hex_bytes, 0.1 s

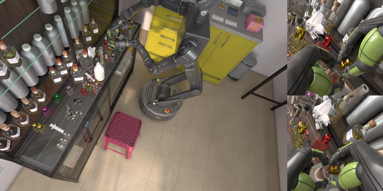R -94 1059 1150, 0 100 0, -96 -1 -29, 16, tips 15 31 124, 24 61 125, 7 61 125, -10 40 63, -21 39 57. L -95 1096 1148, -58 42 69, 77 0 64, 28, tips 16 -24 124, 24 -66 125, 7 -68 125, -10 -43 56, -22 -42 50. Base. Camera 1142, 14 86 48, 99 -16 0

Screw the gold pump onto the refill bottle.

8008008008018039F7FE080780D7F98008008007F97ED7FC80080080080A8077EC800800800800800800DDA800800800800800800800800800800800800800800800800800800
